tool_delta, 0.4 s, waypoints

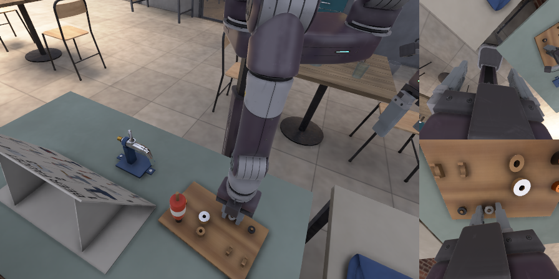R 103 552 275, 0 100 0, -89 0 45, 29. L 434 273 347, 0 100 0, -99 0 -14, 94. Base. Camera 583, 5 70 71, 100 -7 0

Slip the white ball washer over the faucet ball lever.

R500500495500500500471 L500500500500500500500 B500500500
